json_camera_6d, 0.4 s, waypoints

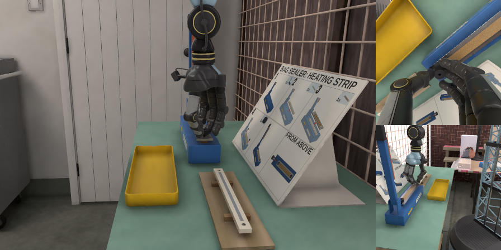R 44 7 856, 2 95 31, 61 -25 75, 22, tips 0 -20 175, 30 12 176, 0 24 179, -30 13 176. Camera 1094, 2 -96 -27
{"arm": {"position": [0.044, 0.007, 0.856], "rotation": [-0.794, -0.174, 0.582, 0.607, -0.255, 0.753], "gripper": 0.022, "thumb": [0.000, -0.020, 0.175], "index": [0.030, 0.012, 0.176], "middle": [0.000, 0.024, 0.179], "ring": [-0.030, 0.013, 0.176]}}

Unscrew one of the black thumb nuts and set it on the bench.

{"arm": {"position": [0.045, 0.007, 0.856], "rotation": [-0.963, 0.052, -0.264, -0.266, -0.316, 0.910], "gripper": 0.007, "thumb": [0.000, -0.020, 0.175], "index": [0.030, 0.016, 0.177], "middle": [0.000, 0.017, 0.177], "ring": [-0.030, 0.017, 0.177]}}
